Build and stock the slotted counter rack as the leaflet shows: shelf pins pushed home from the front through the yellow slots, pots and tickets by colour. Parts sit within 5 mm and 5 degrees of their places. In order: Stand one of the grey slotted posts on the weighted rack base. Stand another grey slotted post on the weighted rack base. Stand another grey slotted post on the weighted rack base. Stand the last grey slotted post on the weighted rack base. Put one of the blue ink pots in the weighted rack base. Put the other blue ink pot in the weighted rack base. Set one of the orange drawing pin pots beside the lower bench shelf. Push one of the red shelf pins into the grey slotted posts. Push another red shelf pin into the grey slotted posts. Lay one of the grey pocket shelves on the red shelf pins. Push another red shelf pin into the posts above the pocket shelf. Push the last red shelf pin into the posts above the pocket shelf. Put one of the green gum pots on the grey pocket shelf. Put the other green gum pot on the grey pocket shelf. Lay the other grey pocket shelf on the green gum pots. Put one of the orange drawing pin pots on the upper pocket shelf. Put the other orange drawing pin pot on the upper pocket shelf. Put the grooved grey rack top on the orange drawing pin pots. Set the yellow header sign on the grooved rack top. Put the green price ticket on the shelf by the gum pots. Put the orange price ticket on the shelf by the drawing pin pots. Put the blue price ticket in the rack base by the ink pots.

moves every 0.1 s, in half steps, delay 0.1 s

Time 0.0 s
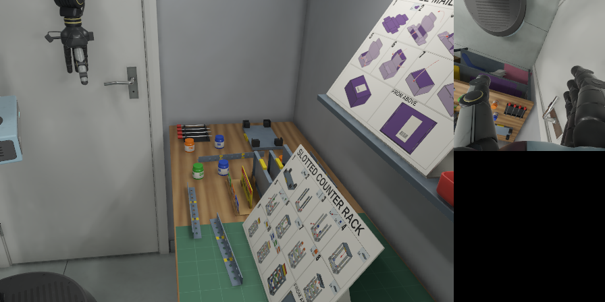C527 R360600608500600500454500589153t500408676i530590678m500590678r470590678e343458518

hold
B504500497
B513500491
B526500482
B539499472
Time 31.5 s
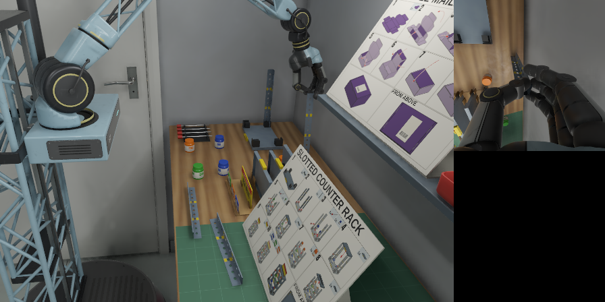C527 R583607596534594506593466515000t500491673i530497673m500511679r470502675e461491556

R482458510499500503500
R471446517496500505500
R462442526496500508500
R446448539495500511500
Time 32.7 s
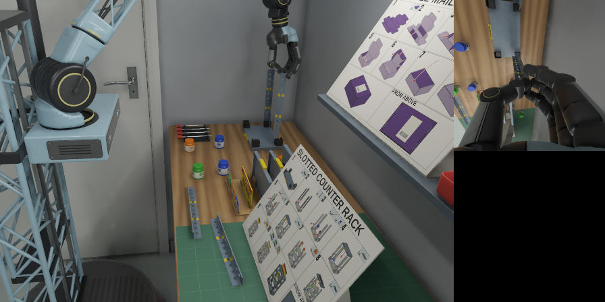C527 R558595613520598499597480516000t500491673i530496673m500511679r470502675e449485561

hold
hold
R499498498
hold
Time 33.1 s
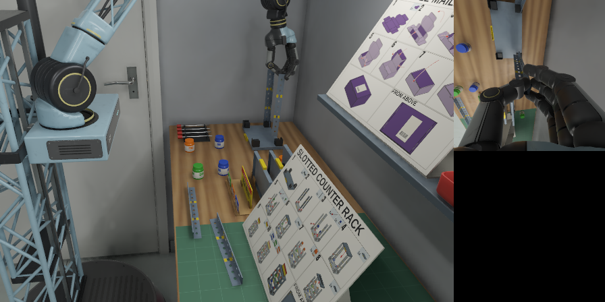C527 R557596614520598499597480516000t500491674i530496673m500511679r470502676e449486562

R499498498500496500500
R502500499500490500500
R502500496498484501500
R504502492498480501500
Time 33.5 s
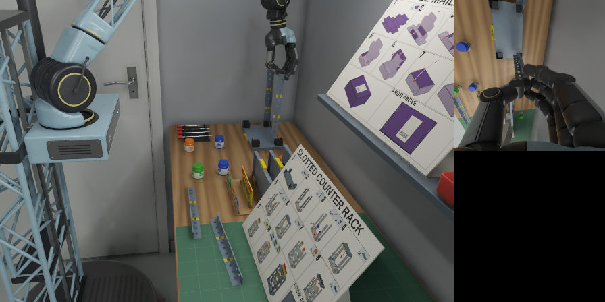C527 R557596614520598500596480521000t500491674i530496673m500511679r470502676e449485561

R506504494500478500500
R504508495500480500500
R502508496500484500500i500499500m500478489
R502510496501488502500
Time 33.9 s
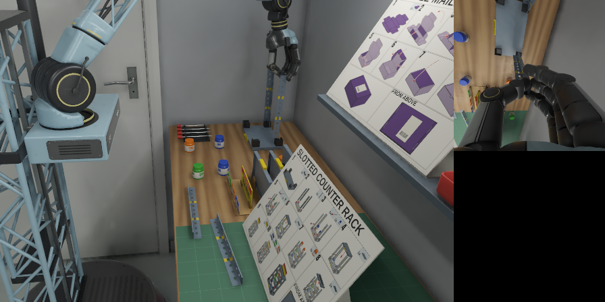C527 R558597613520598502592481533000t500491674i530496673m500511679r470502676e451485559

R502510499
R502508499
R500506500
R499506498
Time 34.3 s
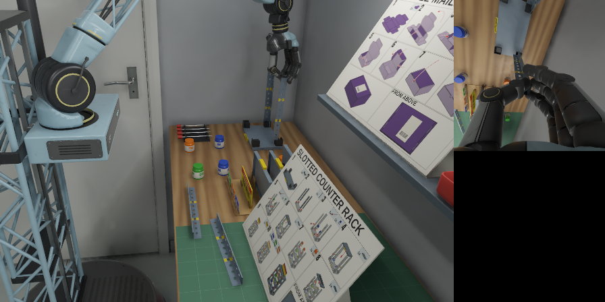C527 R558599613519598503590481538000t500491674i530496673m500510678r470502676e452485558

hold
hold
hold
R500504500500500500500
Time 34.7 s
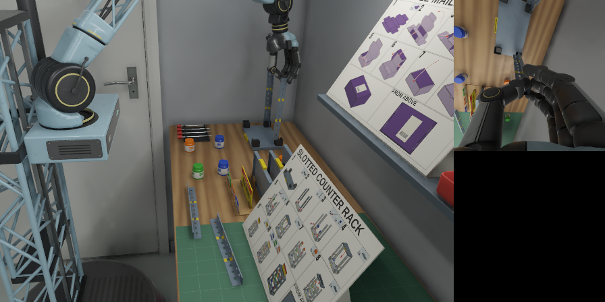C527 R558599613519598504590481538000t500491674i530496673m500511678r470502676e452485558

R502504499
R502502499
R506500494
R509496492
R514494488
R520494487
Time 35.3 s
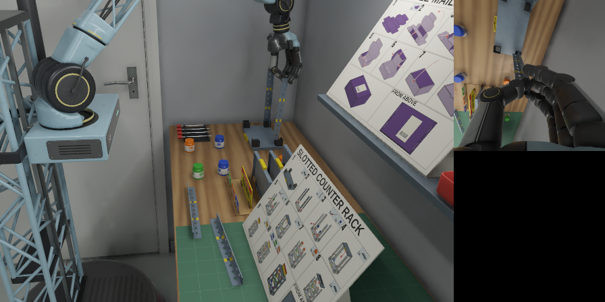C527 R560599611519598503591481538000t500491674i530496673m500510678r470502676e453486557

R522498485t500516493m500477489
R520500487
R512502489
R503504498
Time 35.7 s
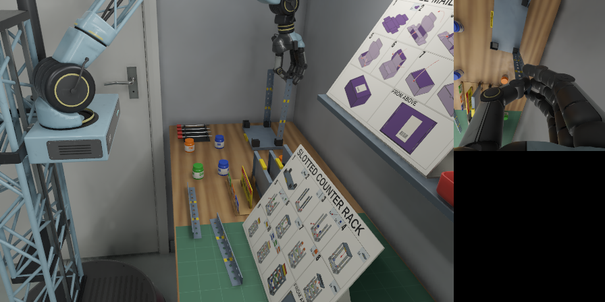C527 R564599609519598504591481538000t500491674i530496673m500511678r470502677e456487556

R493508507
R484508516499500498500e487500516
R479504519e482498517
R477500520e485496513
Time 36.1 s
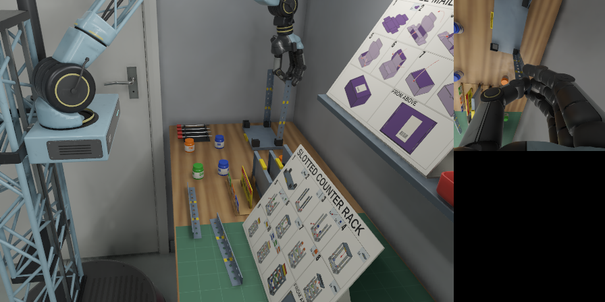C527 R562601611519598503590481538000t500491674i530496673m500511679r470502677e455487558

R482498517i500499500m500475488e491496508
R487498513e494498506
R491498508e495500503
Re498500501
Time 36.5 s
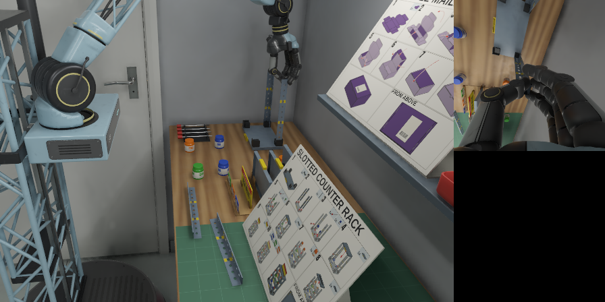C527 R558601614520598503590481538000t500491674i530495673m500510679r470502676e452486560

hold
R500498500
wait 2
R500500500t500515493i500501501m500479490r500497500
R500504500t500512494i500503501m500480490r500499500
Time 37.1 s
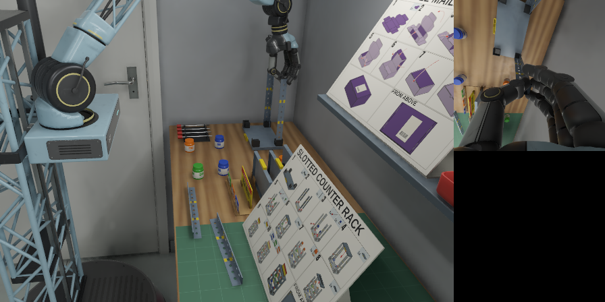C527 R558601615520598503590481538000t500491675i530495673m500510679r470502676e452486560

R500510500t500510495i500503501m500482491r500500501
R499514498t500508496i500503501m500483492r500501500
R499516498t500507497i500503501m500484493
R499514498
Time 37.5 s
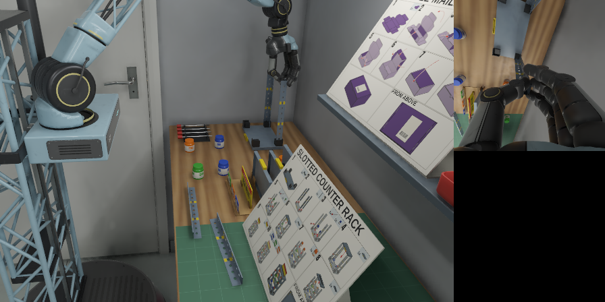C527 R558603615520598503590481538000t500490675i530498674m500510679r470503677e453487560

R500512500t500506497i500502501m500483492
R500508500t500506498r500501501
Rm500484493
hold
